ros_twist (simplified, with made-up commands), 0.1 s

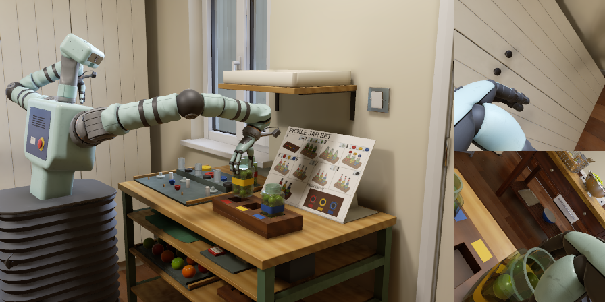R 472 -498 163, 0 1 -100, -99 -11 0, 52, tips 12 7 105, 17 71 105, 3 72 105. L 305 467 346, 0 -1 -100, -41 -91 1, 81, tips 13 10 103, 18 -89 104, 3 -90 105. Base. Camera -529 -1642 525, 62 76 -19, 78 -63 -1

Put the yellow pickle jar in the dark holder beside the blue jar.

right_twist: {linear: {x: -0.022, y: -0.173, z: -0.017}, angular: {x: -0.01, y: 0.09, z: -0.49}}
right_gripper: {position: 0.037}
right_thumb: {thumb_x: 0.000, thumb_y: 0.000, thumb_z: 0.000}
right_index: {index_x: 0.000, index_y: 0.000, index_z: 0.000}
right_middle: {middle_x: 0.000, middle_y: 0.000, middle_z: 0.000}
left_twist: {linear: {x: 0.000, y: -0.004, z: 0.002}, angular: {x: 0.00, y: 0.00, z: 0.00}}
left_gripper: {position: 0.081}
left_thumb: {thumb_x: 0.000, thumb_y: 0.000, thumb_z: 0.000}
left_index: {index_x: 0.000, index_y: 0.000, index_z: 0.000}
left_middle: {middle_x: 0.000, middle_y: 0.000, middle_z: 0.000}
cmd_vel: {linear: {x: 0.000, y: 0.000}, angular: {z: 0.00}}
